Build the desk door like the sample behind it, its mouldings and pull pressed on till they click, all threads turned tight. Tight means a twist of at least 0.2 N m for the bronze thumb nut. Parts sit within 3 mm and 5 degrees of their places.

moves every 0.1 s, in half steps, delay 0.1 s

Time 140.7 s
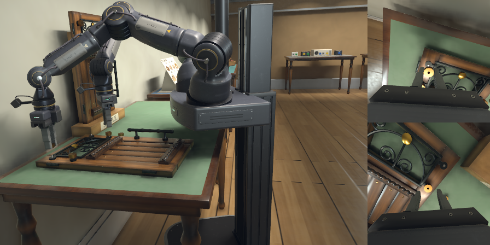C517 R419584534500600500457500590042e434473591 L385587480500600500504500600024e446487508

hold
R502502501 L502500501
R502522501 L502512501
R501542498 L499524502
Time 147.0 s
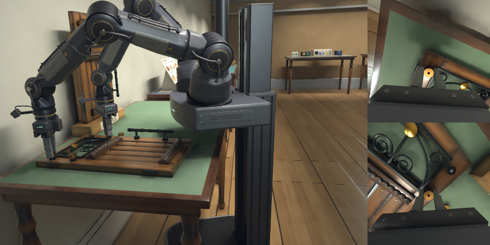C517 R419594534500600500444500583024e462470529 L384594480500600500491500600023e446490460

hold
hold
L499496502
R502498501 L500494500500500500500
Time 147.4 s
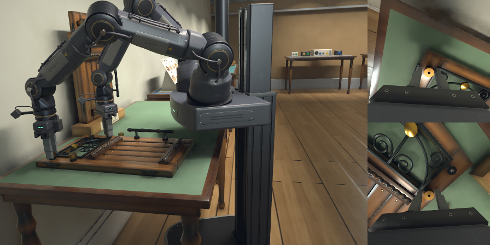C517 R419594534500600500444500583034e462470529 L385594480500600500490500600034e446490460

R502496501500476500500 L502496501500476500500
R502496501500432500500 L502496501500432500500
R501498502500400500500 L501498502500400500500
R501500502500390500500 L499498502500390500500
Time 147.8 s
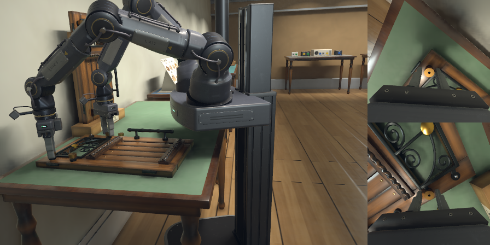C517 R419594533500600500420500561034e461469531 L384594480500600500459500591034e446489462

R501500502500392500500 L502498501500392500500
R502498501498392499500 L502498501500390500500
R502498501498392499500 L502498501498392499500
R501498502500392500500 L502498501498392499500
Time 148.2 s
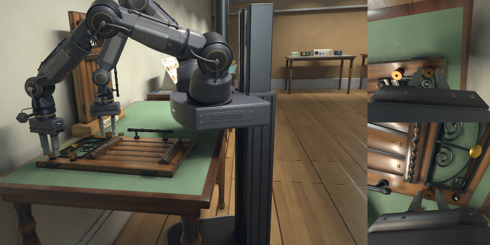C517 R419594533500600500401500483034e455466540 L384594480500600501405500532034e445487467

R501500502500392500500 L501498502500392500500
R502500501500390500500 L502498501500390500500
R502498501500390500500 L502498501500390500500e497496539
R502498501500392500500 L502498501500392500500
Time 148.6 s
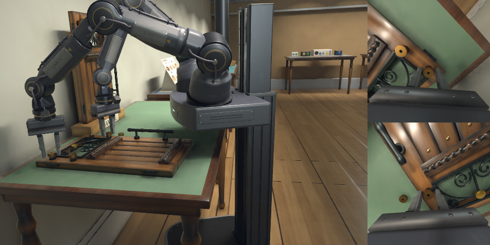C517 R419594534500600500446500416034e451465548 L384594480500600500412500452034e445485473

R502498501500394500500 L502498501500392500500
R502500501500392500500 L502498501500390500500
R502500501500392500500 L504500501498392499500
R501498502500392500500 L503500503498390499500
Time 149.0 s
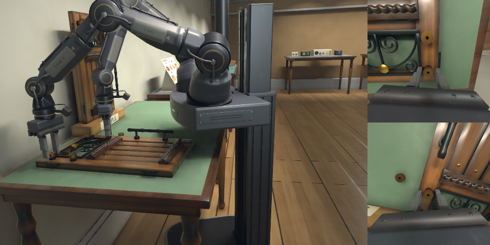C517 R419594534500600500524500403034e446465555 L384594480500600500475500403034e444484481

R501498502500392500500 L502498501500392500500
R502500501501390498500 L502498501500390500500
R502500499500392500500 L502498501500390500500
R502498501500394500500 L502498501500392500500
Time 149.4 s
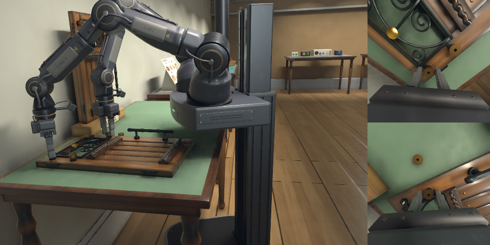C517 R419594534500600500587500450034e442466564 L384594480501600500553500415034e444485488

R502498501500390500500 L502498501500390500500
R500498500500390500500 L502500501500390500500
R502500501500390500500 L502498501499390502500
R502500501500390500500 L502498499499390502500
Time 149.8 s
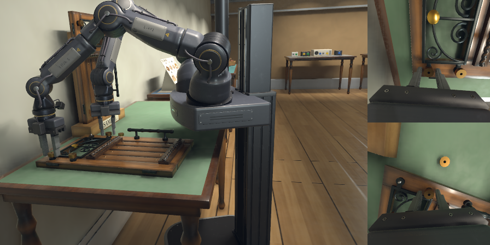C517 R419594534500600500595500530034e438469572 L384594480501600500598500481034e444486494

R502500501500392500500 L502498501500392500500
R502498501498392499500 L502500501500390500500e498520533
R502498501498390499500 L502498501500390500500
R504500501500390500500 L502498501500390500500
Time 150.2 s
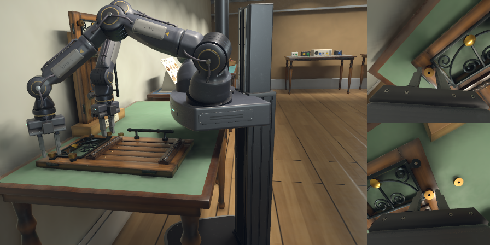C517 R419594534500600499543500590034e434473580 L384594480500600500581500559034e444488500

R502500499500392500500 L502498501500392500500
R502498499500392500500 L502500499500392500500
R502498501500416500500 L502498499500416500500
R502500501500458500500 L502498501500458500500
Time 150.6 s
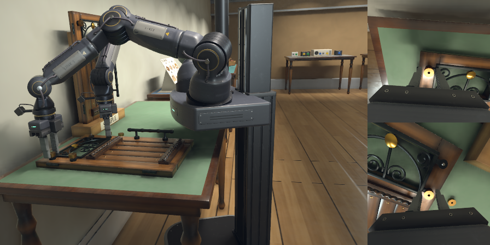C517 R419594534500600500466500594034e431478586 L384594480500600501515499599034e444491505

hold
hold
R502498499500500500500 L502500499
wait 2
R502498501500500500493 L502498499500500500493
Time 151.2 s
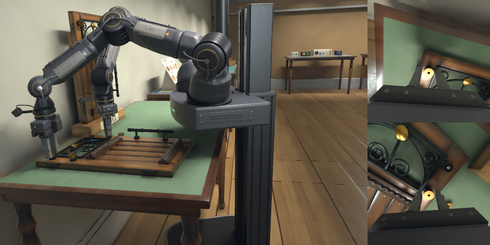C517 R419594534501600500456500590034e431479587 L384594480500600500505499600034e444492506

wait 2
L502498501
L502498501500500500493
R502500501500500500493
L502498499500500500493
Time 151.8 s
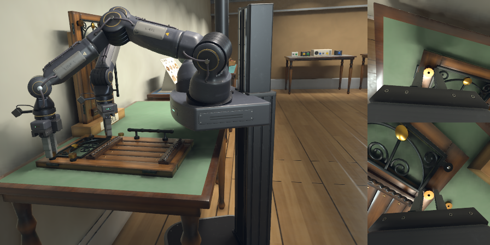C517 R419594534501600500456500590027e431479587 L384594480500600501504499600025e444492506

R502500501500500500493
R502500501499524502500 L502498501500524500500
R502500501499568502500 L502498501500568500500
R502500501500598500500 L502498499500598500500
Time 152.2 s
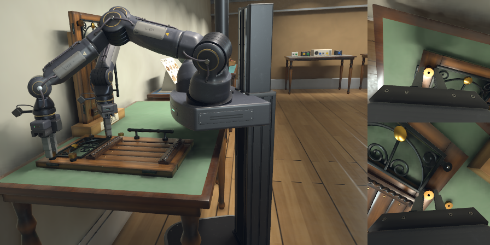C517 R419594534500600500463500593024e431479587 L384594480500600500511500599024e444492506

R502500499500610500500 L502498499500610500500e498492480
R502498499500612500500 L502498499500612500500
R502498499500610500500 L502498499500610500500
R502498499502610501500 L502498499500608500500
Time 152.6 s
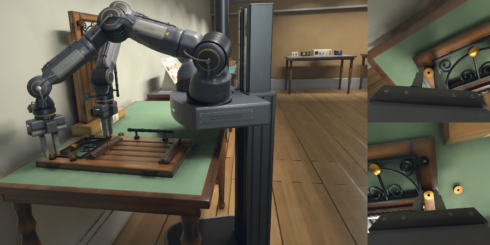C517 R419594534500600499538501592024e433474581 L384594480501600500577500563024e444489502

R502498499502608501500 L502498501500608500500
R502498499500610500500 L502498499502610501500
R502498499500610500500 L502498499502610501500
R502498499500608500500 L502498499500608500500
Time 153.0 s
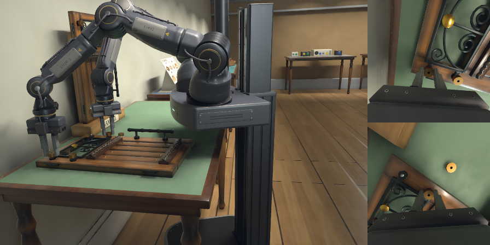C517 R419594534500600500594500535024e437470573 L384594480500600500599500487024e444486495

R501498498500612500500 L502498499500612500500
R501498498500612500500 L502498501500612500500
R501498498500610500500 L502498501500610500500
R501498498499608502500 L502498501500608500500e499502475
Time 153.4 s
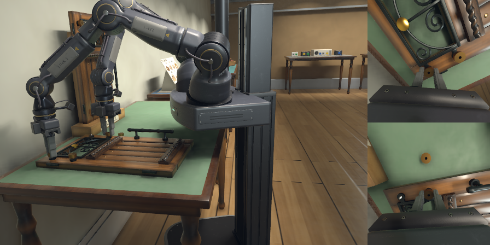C517 R419594534500600500589500455024e441467565 L384594480500600500558500418024e444485488

R502498501500610500500 L502498499500610500500
R502498501500610500500 L502498499500612500500
R502498501502610501500 L502498499500612500500
R502498501502608501500 L502498499500608500500
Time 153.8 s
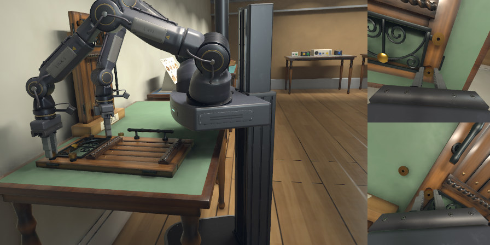C517 R419594534500600500528500404023e445465557 L384594480500600500480500402024e444484482

R502498501502608501500 L502498501500608500500
R502498501502608501500e516502467 L502498501500608500500
R502498499502610501500 L502498501500610500500
R502498499500610500500 L502498501500610500500
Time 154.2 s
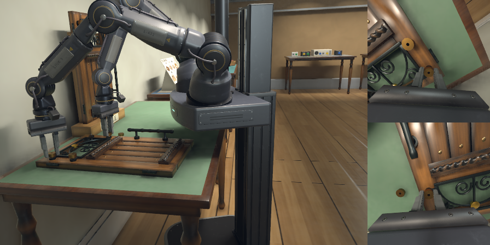C517 R419594534500600500450500414023e449465550 L384594480500600500415500447024e445485475

R502498499500608500500 L502498501500610500500
R502498499500608500500 L502496501500610500500
R502498499500608500500 L502496501500610500500
R502498499500608500500 L502496501500608500500e500512479
